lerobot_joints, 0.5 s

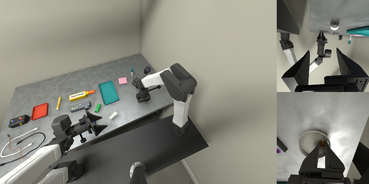R joints 21 21 118 41 90 -70, 358 -229 16, 0 0 -100, -100 -1 0, 16. L joints 10 -25 167 -17 33 -19, 259 127 104, 28 -91 -31, 91 36 -20, 75. Camera 21 -24 695, 53 -19 -83, -34 -94 0
{"right_j1.pos": 21.3, "right_j2.pos": 20.8, "right_j3.pos": 118.5, "right_j4.pos": 40.7, "right_j5.pos": 90.2, "right_j6.pos": -69.5, "right_grip.pos": 21, "left_j1.pos": 10.0, "left_j2.pos": -24.7, "left_j3.pos": 167.3, "left_j4.pos": -16.8, "left_j5.pos": 32.6, "left_j6.pos": -19.0, "left_grip.pos": 100}

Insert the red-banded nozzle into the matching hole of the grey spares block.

{"right_j1.pos": 21.4, "right_j2.pos": 20.8, "right_j3.pos": 118.6, "right_j4.pos": 40.7, "right_j5.pos": 90.4, "right_j6.pos": -69.6, "right_grip.pos": 13, "left_j1.pos": 10.0, "left_j2.pos": -24.7, "left_j3.pos": 167.3, "left_j4.pos": -16.8, "left_j5.pos": 32.6, "left_j6.pos": -19.0, "left_grip.pos": 100}
